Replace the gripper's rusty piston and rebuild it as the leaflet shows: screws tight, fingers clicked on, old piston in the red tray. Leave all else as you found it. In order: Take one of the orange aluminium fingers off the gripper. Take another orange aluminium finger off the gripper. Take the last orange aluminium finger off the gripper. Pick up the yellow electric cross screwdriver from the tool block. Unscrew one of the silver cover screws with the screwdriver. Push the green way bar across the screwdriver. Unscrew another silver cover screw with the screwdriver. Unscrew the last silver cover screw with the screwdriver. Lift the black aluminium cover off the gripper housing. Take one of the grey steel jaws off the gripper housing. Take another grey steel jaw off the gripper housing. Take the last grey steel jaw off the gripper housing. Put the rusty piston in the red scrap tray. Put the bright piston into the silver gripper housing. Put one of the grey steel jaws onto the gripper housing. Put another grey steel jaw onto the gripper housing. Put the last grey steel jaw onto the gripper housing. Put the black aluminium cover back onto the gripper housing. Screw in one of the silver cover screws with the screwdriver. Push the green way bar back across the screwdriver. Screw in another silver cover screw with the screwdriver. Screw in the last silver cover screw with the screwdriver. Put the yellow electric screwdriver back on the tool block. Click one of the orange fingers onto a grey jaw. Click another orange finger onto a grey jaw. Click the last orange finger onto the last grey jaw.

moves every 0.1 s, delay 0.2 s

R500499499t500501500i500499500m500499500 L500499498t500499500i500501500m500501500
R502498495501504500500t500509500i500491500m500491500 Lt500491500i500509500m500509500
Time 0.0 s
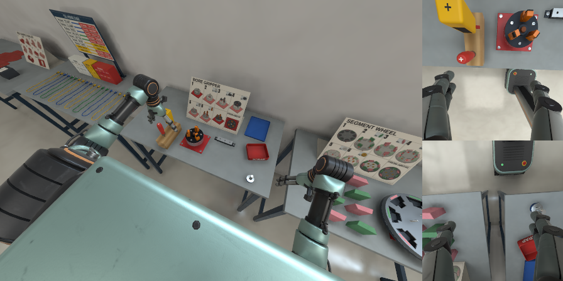C556 R595662292500600500410500543126t500425646i512574647m488574647e562630224 L437643370500600500590500457126t500575645i512426647m488426647e400600302

R504497489503511499500t500512500i500488500m500488500 Lt500488500i500512500m500512500
R508495479505522499500t500511500i500489500m500489500 Lt500489500i500511500m500511500
R512493470505533501500t500508499i500490499m500490499 L501498498t500492500i500511500m500511500
R514491464503539502500t500506500i500489500m500489500 Lt500493500i500511500m500511500
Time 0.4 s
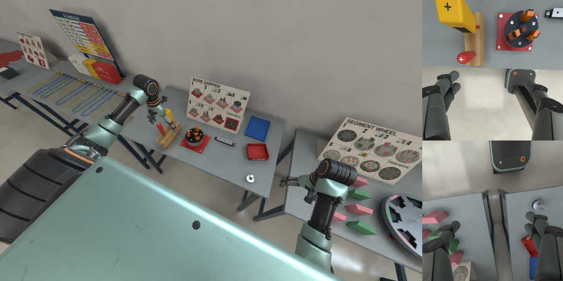C556 R596661288502600503419499558108t500437646i512562647m488562647e565630217 L437644370500600500590500457109t500564646i512438647m488438647e400600301

R515491463500541503500t500506500i500489500m500489500 Lt500494500i500511500m500511500
R514491464497542504500t500506500i500488500m500488500 Lt500494500i500511500m500511500
R514491465496542503500t500507500i500489500m500489500 Lt500494500i500511500m500511500
R514491467496540501500t500508500i500489500m500489500 Lt500493500i500511500m500511500
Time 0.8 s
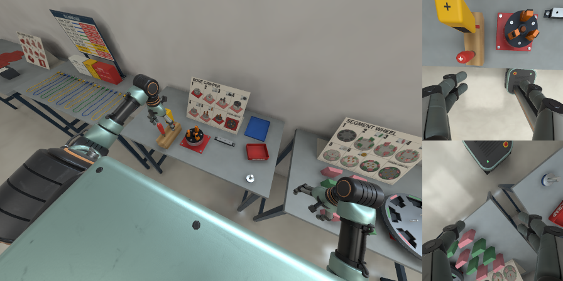C556 R602658273501600504467497594088t500444646i512549647m488549647e582626199 L437643370500600500590500457088t500556646i512451647m488451647e400601302

R513492468498538501500t500508500i500488500m500488500 Lt500492500i500511500m500511500
R512492470500534501500t500509500i500488500m500488500 Lt500491500i500512500m500512500
R509493474500529500500t500509500i500488500m500488500 Lt500491500i500505500m500505500
R507495480500523500500t500509500i500494500m500494500 Lt500491500i500505500m500505500
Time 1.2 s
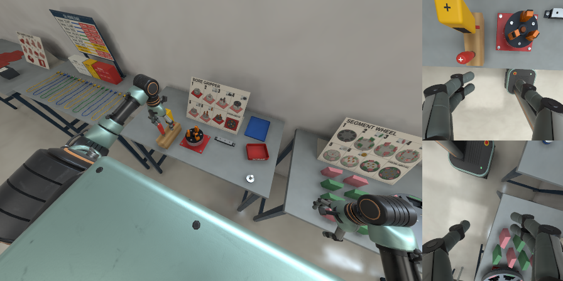C556 R608654259500600500522500598064t500454646i512535647m488535647e602610181 L437643370500600500590500457066t500547646i512464647m488464647e400601302

R504497489500514501500t500511500i500494500m500494500 Lt500490500i500504500m500504500
R501498496t500512500i500496500m500496500 Lt500497500i500501500m500501500
Ri500499500m500499500 Lt500493499i500508499m500508499
Rt500507498i500493498m500493498 Li500502500m500502500
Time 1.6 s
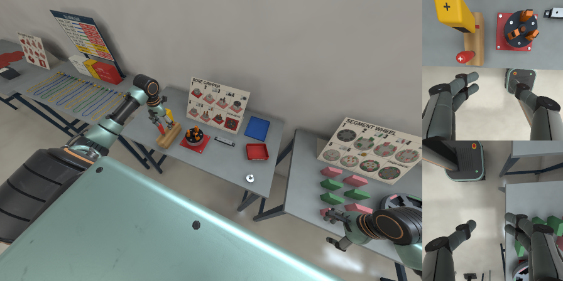C556 R610653254500600500543500590044t500466646i512527647m488527647e612595175 L437643371500600500590500457051t500537646i512468647m488468647e400601302

Rt500504500i500499500m500499500 Lt500492499i500506499m500506499
Rt500507498i500495499m500495499 Lt500498500i500498500m500498500
R500499498t500514497i500491498m500491498
R500499497t500500501i500501500m500501500 L499498497
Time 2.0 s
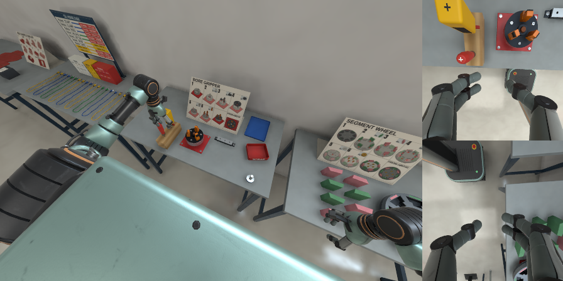C556 R610653254500600500543500590033t500474645i512524646m488524646e612595175 L437643370500600500590500457040t500530645i512473646m488473646e400601302

Ri500504501m500504501
Rt500493502
hold
hold
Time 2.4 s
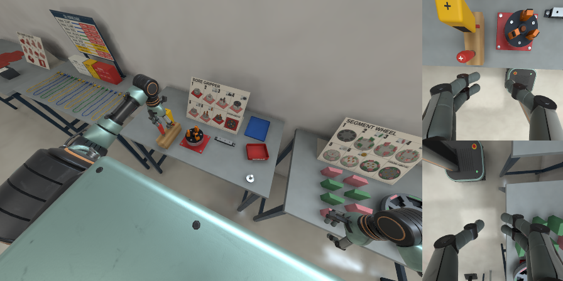C556 R610653254500600500543500590032t500475646i512524646m488524646e613594174 L437643370500600500590500457044t500531645i512470647m488470647e399600302

B500500499
B498502491
B494505477
L499498498 B489508461
B485511447
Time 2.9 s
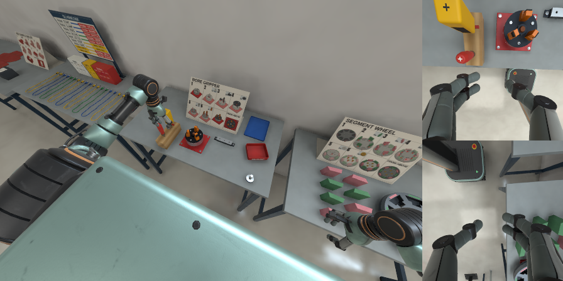C556 R609653254500600500543501590034t500474646i512525647m488525647e612594172 L437643370500600500590500457044t500531645i512470647m488470647e399600302

B483513438
R499498497 B482514433
B482514432
B484513437
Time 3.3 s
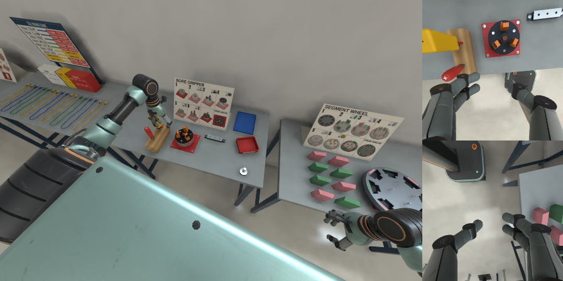C556 R609653254500600500543500590034t500474646i512525647m488525647e611593170 L437643370500600500590500457044t500531645i512470647m488470647e400600304

B486511445
B488509455
B492506471
hold
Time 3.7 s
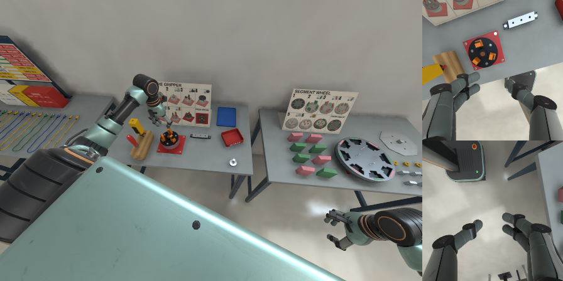C556 R610653254500600500543500590034t500474646i512525647m488525647e612594173 L438643370500600500590500457044t500531645i512470647m488470647e400600303

hold
hold
hold
hold
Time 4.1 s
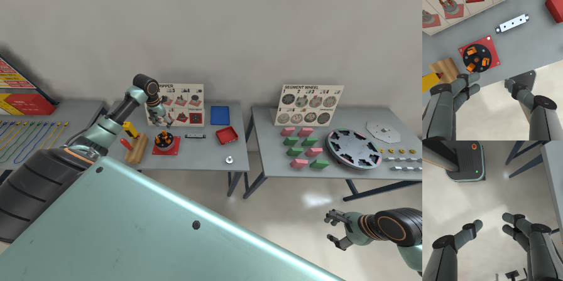C556 R610653254500600500543500590034t500474646i512525647m488525647e614594175 L437643370500600500590500457044t500531645i512470647m488470647e400600302

hold
hold
hold
hold
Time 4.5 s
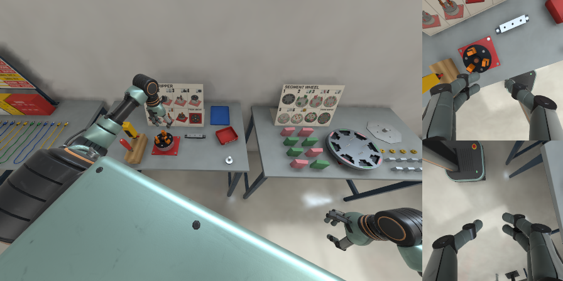C556 R610653254500600500543500590034t500474646i512525647m488525647e613593174 L437643370500600500590500457044t500531645i512470647m488470647e399600302

hold
L499502499500506500500
L498506499500513500500
L496512500501523500500
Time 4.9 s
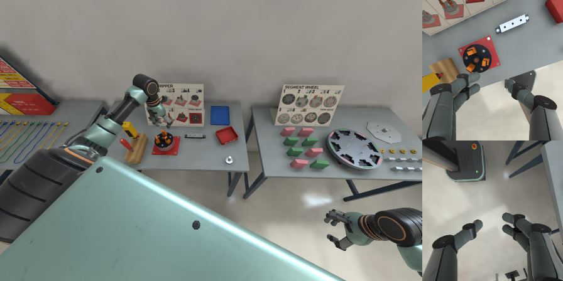C556 R610653254500600500543500590034t500474646i512525647m488525647e613593174 L437643370500600500590500456044t500531645i512470647m488470647e399600302

L496517501501532499500
L495521501501539500500
L495522502502541500500
L495523502502543500500
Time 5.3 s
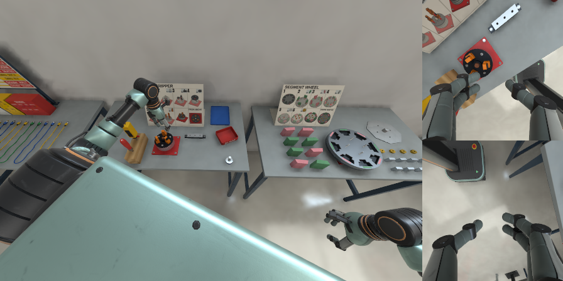C556 R610653254500600500543500590034t500474646i512525647m488525647e614593174 L436649371501600500566500425044t500531645i512470647m488470647e400602300

L495523502502544500500
L494523502502543500500
L495523502502543500500
L496521501502538501500
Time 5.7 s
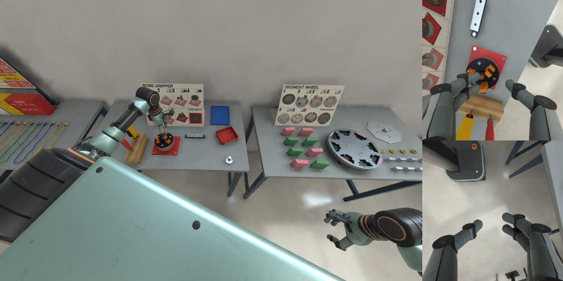C556 R610653254500600500543500590034t500474646i512525647m488525647e613593174 L434660372501600502507502400044t500531645i512470647m488470647e401606298

L496520501502534501500
L497516501501524501500
L498511500501514500500
L499505499501507500500
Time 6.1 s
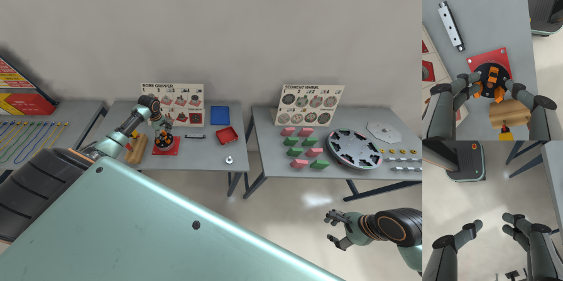C556 R610653254500600500543500590034t500474646i512525647m488525647e614593174 L432669373502600503455504411044t500531645i512470647m488470647e404609296

hold
L500499499500500500500
hold
L500500499t500496500i500504500m500504500
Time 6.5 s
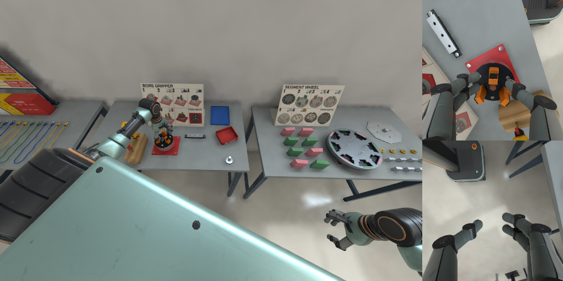C556 R610653254500600500543500590034t500474646i512525647m488525647e613593174 L432672373502600504447504415044t500531645i512470647m488470647e404609296

L499507499t500495500i500505500m500505500
L499515499t500495500i500505500m500505500
L500521499
L500523499t500490497i500508498m500508498
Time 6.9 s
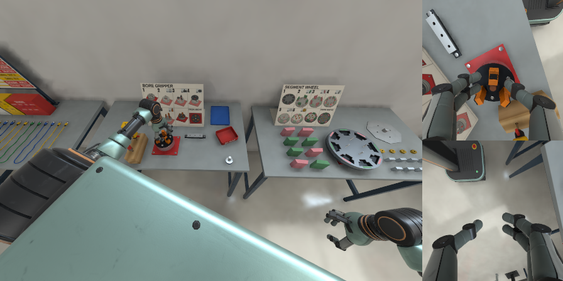C556 R610653254500600500543500590034t500474646i512525647m488525647e613593174 L432674373502600504447504415037t500527645i512474647m488474647e406610296

L499518500t500496499i500503499m500503499
L500512499t500501500i500499500m500499500
L500506499t500505502i500497501m500497501
hold
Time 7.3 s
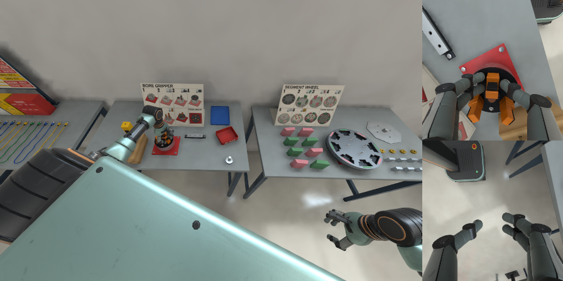C556 R610653254500600500543500590034t500474646i512525647m488525647e613593174 L432683373502600503447504415025t500521644i512479645m488479645e410613295

hold
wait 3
L499499500
hold
hold
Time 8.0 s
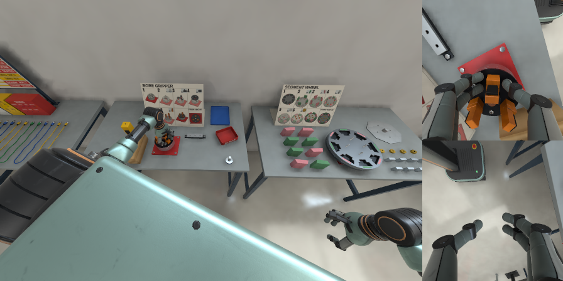C556 R610653254500600500543500590034t500474646i512525647m488525647e613593174 L432684373502600504447504415032t500525646i512476646m488476646e410613295

hold
Lt500494500i500504500m500504500
hold
Lt500494500i500504500m500504500
Lt500494500i500504500m500504500
Lt500500499i500504500m500504500
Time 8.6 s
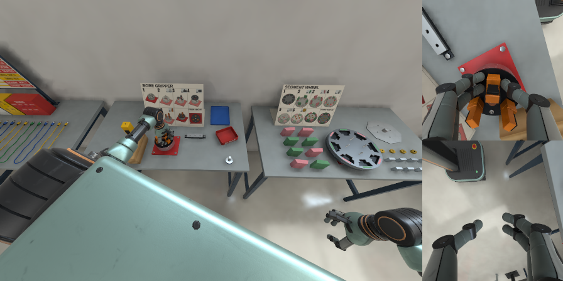C556 R610653254500600500543500590034t500474646i512525647m488525647e613593174 L432684374502600504447504415024t500521646i512479646m488479646e410613295

Li500504500m500504500
Lt500498499i500499500m500499500
Lt500491498i500502499m500502499
Lt500485495i500506497m500507497
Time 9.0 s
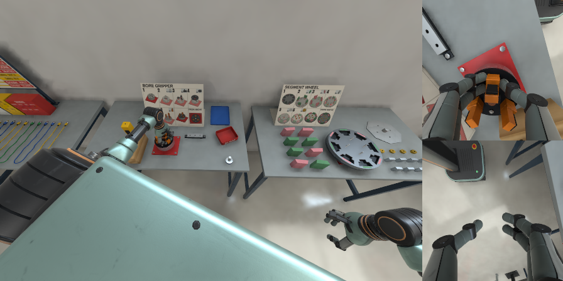C556 R610653254500600500543500590034t500474646i512525647m488525647e613593174 L432684374502600504447504415021t500520645i512483647m488483647e410613295

Lt500483494i500511496m500511496
Lt500485494m500511496
L500498500
L500497500m500511496
L500495500
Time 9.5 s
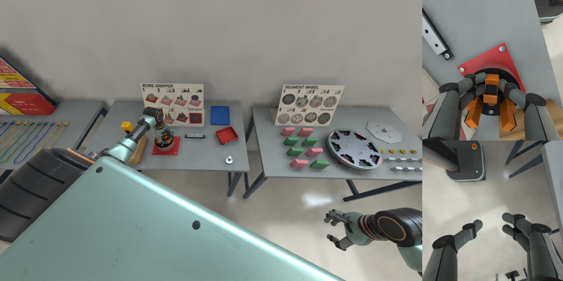C556 R610653254500600500543500590034t500474646i512525647m488525647e614593174 L432684373502600503448504415017t500516645i512482646m488483646e410613295

L500491500
L500487500
L500484499
L500483499
L500484499
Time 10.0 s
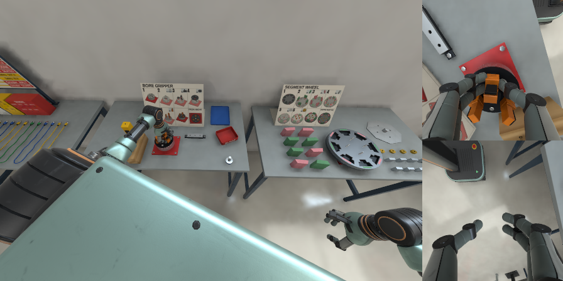C556 R610653254500600500543500590034t500474646i512525647m488525647e614593174 L432681374502600504447504415017t500517645i512483646m488483646e408612296

L500487499
L503492499500501500500
L511497498500504500500
L523503497500508500500
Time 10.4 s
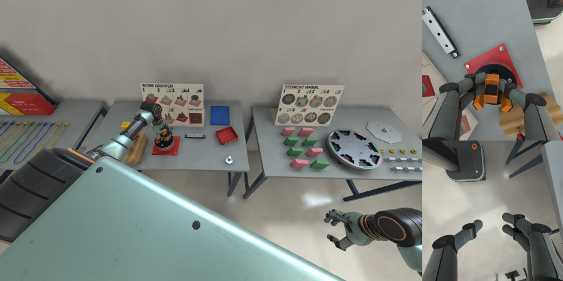C556 R610653254500600500543500590034t500474646i512525647m488525647e613593174 L432675374502600504447504415017t500517645i512483646m488483646e406610296

L535508496500512500500
L544513495500515500500
L549516495500517500500
L551518494500518500500
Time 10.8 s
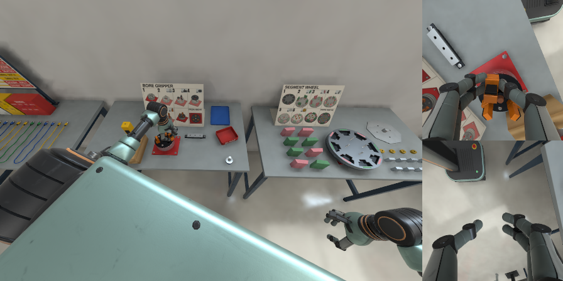C556 R610653254500600500543500590034t500474646i512525647m488525647e614593174 L444677373503600503436504423017t500517645i512483646m488483646e418617296

L551518494500518500500
L549517495500518500500
L550518495500518500500
L549517495501517500500
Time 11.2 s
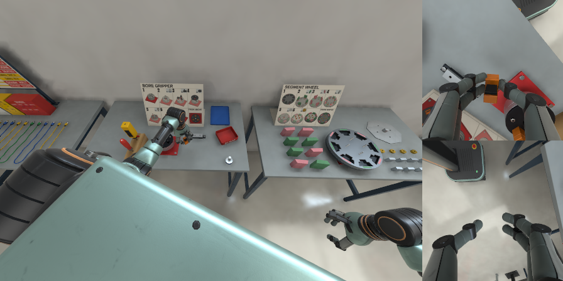C556 R610653254500600500543500590034t500474646i512525647m488525647e613593174 L466686371504600502418504443017t500517645i512483646m488483646e438624295

L551518495501518500500
L549517495500517500500
L546516495500516500500
L536513496501513500500
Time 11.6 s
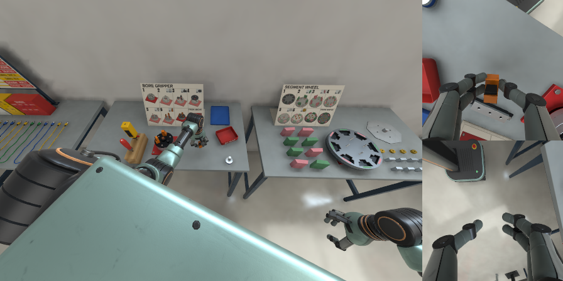C556 R610653254500600500543500590034t500474646i512525647m488525647e613593174 L488694369504600501405504468017t500517645i512483646m488483646e457623296

L525510497501510499500
L513509498500505499500
L504511498
L499508500
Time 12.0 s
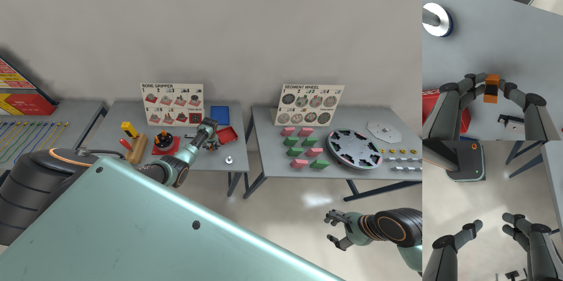C556 R609653254500600500543500590034t500474646i512525647m488525647e613593174 L502700367504600500401504485017t500517645i512483646m488483646e466620298

L498504500
hold
hold
hold
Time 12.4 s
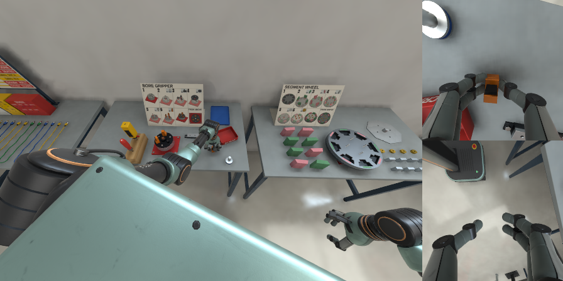C556 R609653254500600500543500590034t500474646i512525647m488525647e613593174 L503703367504600500401504485017t500517645i512483646m488483646e467620299

Lt500493497i500506498m500506498
L498500499t500499500i500501500m500501500
Lt500501500i500498500m500498500
L499497499t500502500i500497500m500497500
L499489499t500503500i500496500m500496500
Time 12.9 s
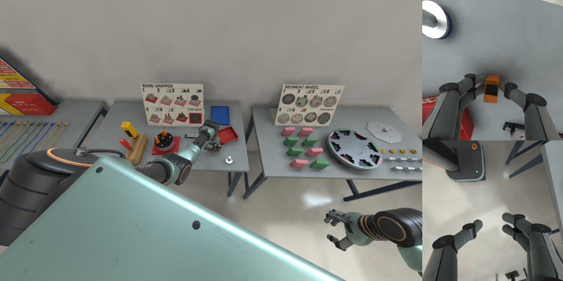C556 R609653254500600500543500590034t500474646i512525647m488525647e613593174 L503703367504600500401504485019t500518645i512482646m488482646e467620299

L499481500t500509500i500492500m500492500
L498478500t500511500i500491500m500491500
L496479500500499500500t500509500
L487477500500493500500i500496500m500496500
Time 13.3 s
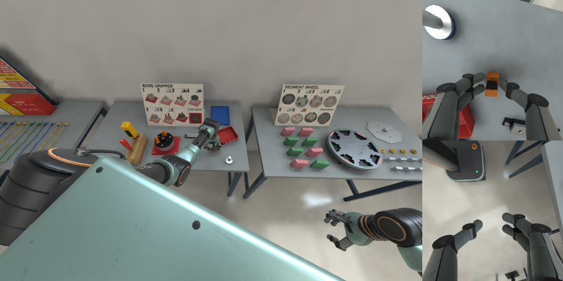C556 R609653254500600500543500590034t500474646i512525647m488525647e613593174 L503698367504600500401504485031t500524646i512476646m488476646e466621297

L477474501500486500500t500502500
L464476502499478501500
L453482503499472501500
L447485503499468501500
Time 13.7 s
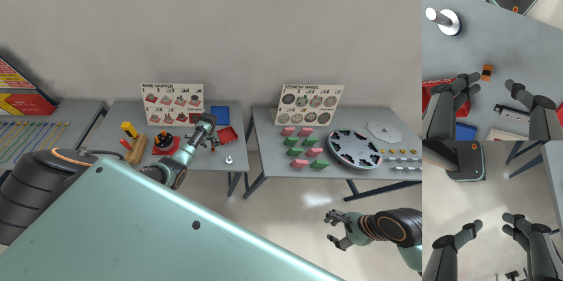C556 R609653254500600500543500590034t500474646i512525647m488525647e613593174 L496687368504600501405504471043t500531646i512471646m488471646e458623295

L446486503500467500500
L447486504500467500500
L446486503499466500500
L446486503500466500500
